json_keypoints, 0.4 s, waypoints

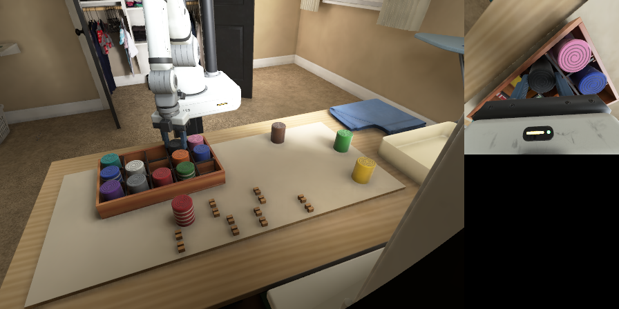R 377 -128 80, 0 1 -100, 56 83 1, 53. Base. Camera 1115 -190 559, -76 27 -59, 36 93 -2
{"arm": {"points": [377.8, -128.8, 200.2, 357.2, -157.9, 80.0, 397.7, -97.8, 80.4]}, "base": [0.0, 0.0, 0.000]}

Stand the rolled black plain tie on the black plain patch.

{"arm": {"points": [377.8, -128.7, 200.0, 353.1, -164.1, 79.8, 402.0, -91.5, 80.3]}, "base": [0.1, 0.0, 0.000]}
